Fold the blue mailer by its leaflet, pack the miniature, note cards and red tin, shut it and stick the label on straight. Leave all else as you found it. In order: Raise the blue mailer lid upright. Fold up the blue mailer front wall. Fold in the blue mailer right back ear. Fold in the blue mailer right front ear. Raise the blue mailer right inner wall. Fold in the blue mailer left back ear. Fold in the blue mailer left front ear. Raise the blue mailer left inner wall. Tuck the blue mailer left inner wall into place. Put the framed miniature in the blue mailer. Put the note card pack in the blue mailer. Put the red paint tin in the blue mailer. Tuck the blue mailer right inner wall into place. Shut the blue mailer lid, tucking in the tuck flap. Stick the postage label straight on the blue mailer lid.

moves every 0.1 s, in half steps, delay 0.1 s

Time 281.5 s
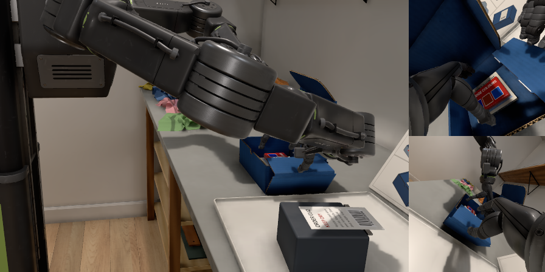C516 R551574455493588547486453587050t515527605i518590604m503590605r489590602l477588586e506521371 L550578496500600500402500481080t513517600i518404600m503404602r489403599l476406581e497505556

hold
hold
hold
R497498504 L498498505
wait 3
R496508505503500501500 L499514503
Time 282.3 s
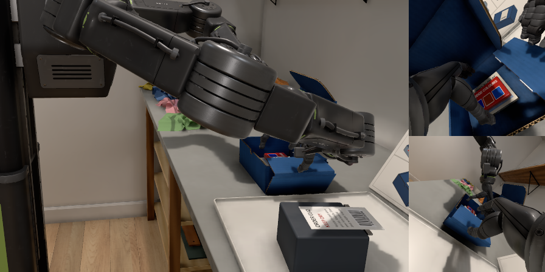C516 R551574455493588547486453587050t515527605i518590604m503590605r489590602l477588586e506521372 L550578496500600500402500481080t513517599i518404600m503404602r489403599l476406581e497505556

R496518509504500500500 L499528503
R495526512507500501500e498534513 L499540503
R496526514507500501500e496538514 L499542503m500498499
R496528514507500501500 L501536502
R497526511505502502500 L501528502
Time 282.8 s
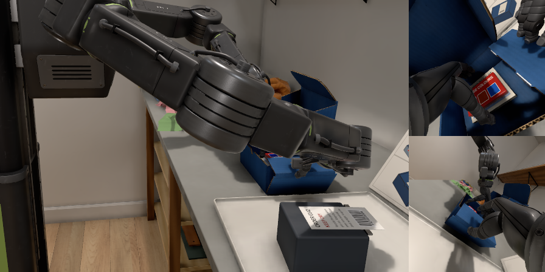C516 R551579457492586551486449585050t515527605i518590604m503590605r489590602l477588586e505527374 L551585497500600500402500481080t513517599i518404600m503404602r489403599l476406581e497510555

R496516509 L499524503
L499522503
R498500501502500499500 L498522501
R498500501 L498518501
hold
